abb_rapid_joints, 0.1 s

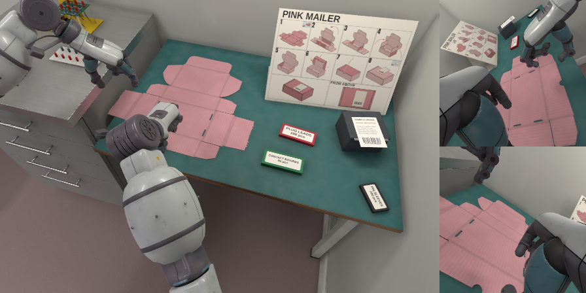R joints 18 22 -27 120 -10 -77 42, 610 -138 80, 22 -4 -97, 96 -15 23, 34, tips 24 21 138, 23 96 140, 8 54 93. L joints 53 24 -37 92 65 -80 -41, 710 43 162, 8 1 -100, -20 98 0, 53, tips 22 -8 153, 21 -108 154, 8 -54 93. Torso joints 548. Base. Camera 131 -373 740, 57 10 -82, 17 -98 0
T_ROB_R: MoveAbsJ [18.3,21.7,-27.1,120.4,-10.0,-77.4,42.3], vmax, fine, tool0;
T_ROB_R: g_MoveTo 33.6;
T_ROB_R: Set_thumb [23.5,21.0,138.0];
T_ROB_R: Set_index [23.3,95.7,139.8];
T_ROB_R: Set_middle [8.4,54.5,93.0];
T_ROB_L: MoveAbsJ [53.0,24.4,-36.7,91.7,64.6,-80.1,-40.9], vmax, fine, tool0;
T_ROB_L: g_MoveTo 52.9;
T_ROB_L: Set_thumb [21.8,-8.0,153.1];
T_ROB_L: Set_index [21.2,-108.2,154.3];
T_ROB_L: Set_middle [8.3,-54.4,93.2];
Set_torso [548.2];
Set_base [0.0,0.0,0.0];

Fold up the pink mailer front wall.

T_ROB_R: MoveAbsJ [18.3,21.7,-27.0,120.4,-9.8,-77.3,42.3], vmax, fine, tool0;
T_ROB_R: g_MoveTo 33.8;
T_ROB_R: Set_thumb [23.6,21.0,137.9];
T_ROB_R: Set_index [23.2,95.6,139.8];
T_ROB_R: Set_middle [8.3,54.5,92.9];
T_ROB_L: MoveAbsJ [56.5,19.2,-39.9,81.8,65.8,-78.9,-50.5], vmax, fine, tool0;
T_ROB_L: g_MoveTo 53.0;
T_ROB_L: Set_thumb [21.8,-7.9,153.1];
T_ROB_L: Set_index [20.9,-108.4,154.3];
T_ROB_L: Set_middle [9.0,-54.4,92.8];
Set_base [-0.1,0.2,0.0];
